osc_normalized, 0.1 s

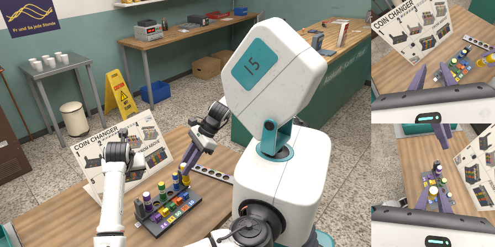R 386 -5 220, 36 44 -82, 78 -63 0, 27. L 528 129 246, 39 -43 -82, -75 -66 -1, 45. Base. Camera -29 600 878, 46 -71 -53, -86 -51 -6

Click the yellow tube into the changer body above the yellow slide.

[0.029, 0.128, -0.048, -0.015, -0.007, 0.086, 1.00, 0.000, 0.000, 0.000, 0.000, 0.000, 0.000, 0.29, 0.000, 0.000, 0.000]
